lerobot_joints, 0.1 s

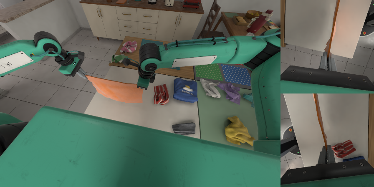R joints 96 13 -93 118 84 -80 15, 420 69 1091, 14 13 -98, 99 0 14, 3. L joints 115 90 -113 129 -87 81 128, 420 407 1090, 13 -14 -98, -99 0 -13, 3. Torso joints 725. Base. Head 12 58. Camera 121 17 1502, 52 11 -85, 21 -98 0
{"right_j1.pos": 95.7, "right_j2.pos": 13.4, "right_j3.pos": -93.3, "right_j4.pos": 118.3, "right_j5.pos": 84.2, "right_j6.pos": -80.2, "right_j7.pos": 15.4, "right_grip.pos": 3, "left_j1.pos": 114.8, "left_j2.pos": 90.3, "left_j3.pos": -112.8, "left_j4.pos": 129.0, "left_j5.pos": -87.3, "left_j6.pos": 80.6, "left_j7.pos": 128.0, "left_grip.pos": 3, "t1.pos": 725.4, "forward.pos": 0.0, "left.pos": 0.0, "turn_left.pos": 0.0, "pan.pos": 11.9, "tilt.pos": 58.0}

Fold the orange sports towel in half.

{"right_j1.pos": 93.7, "right_j2.pos": 13.6, "right_j3.pos": -94.5, "right_j4.pos": 117.3, "right_j5.pos": 82.9, "right_j6.pos": -79.0, "right_j7.pos": 14.5, "right_grip.pos": 0, "left_j1.pos": 112.6, "left_j2.pos": 89.1, "left_j3.pos": -113.9, "left_j4.pos": 128.0, "left_j5.pos": -88.4, "left_j6.pos": 78.8, "left_j7.pos": 127.9, "left_grip.pos": 0, "t1.pos": 725.4, "forward.pos": -0.1, "left.pos": 0.0, "turn_left.pos": 0.0, "pan.pos": 11.9, "tilt.pos": 58.0}
